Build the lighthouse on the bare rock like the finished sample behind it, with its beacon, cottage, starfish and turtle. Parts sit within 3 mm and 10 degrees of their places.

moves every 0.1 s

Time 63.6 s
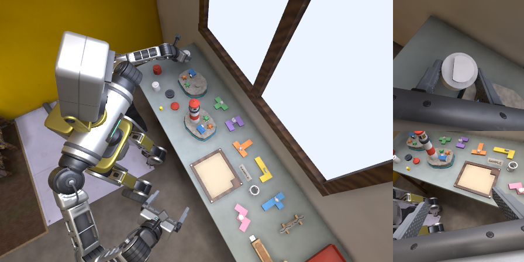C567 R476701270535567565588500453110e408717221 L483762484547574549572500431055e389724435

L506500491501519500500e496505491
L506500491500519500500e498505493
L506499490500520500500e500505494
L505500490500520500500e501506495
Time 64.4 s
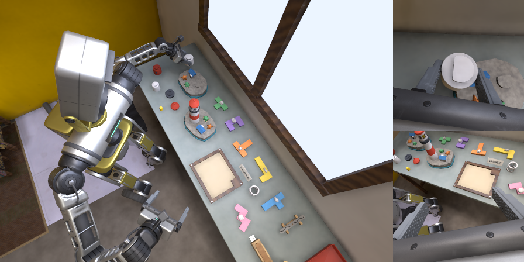C567 R476701270535567565588500453110e408717221 L488762476566573516523500403055e389728432

L504499489500520500500e507501504
L505499489501519500500
L504500490501519500500
L504501490500519500500
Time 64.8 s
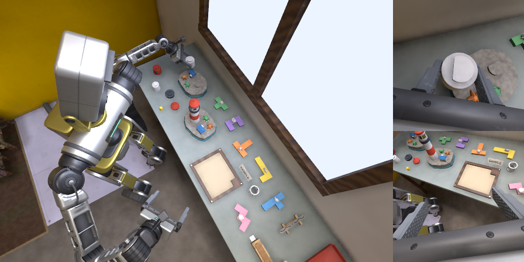C567 R476701270535567565588500453110e408716221 L490762471568573497495500400055e392727435

L503500490500519500500
L503500490500520500500
L503499490500520500500
L503499490500519500500
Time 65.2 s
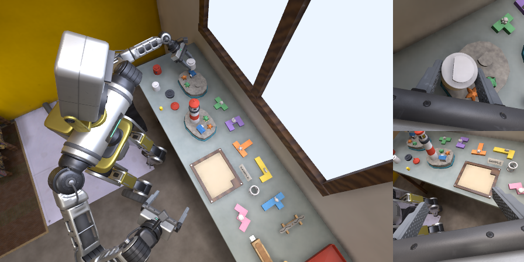C567 R476701270535567565588500453110e408716221 L491762467564573477466500406055e396725440

L502500490500519500500
L502500490500519500500
L503500490500519500500
L502500490500519500500
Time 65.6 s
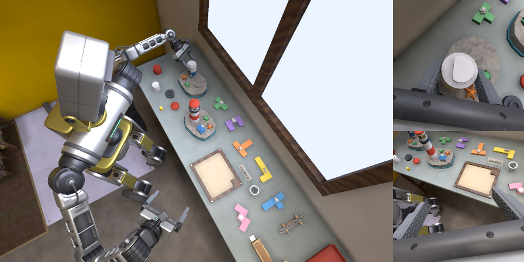C567 R476701270535567565588500453110e408716221 L492762463555573460441500419055e402722445

L502500491500519500500
L502500491500519500500
L502499491500518500500
L501499492500517500500
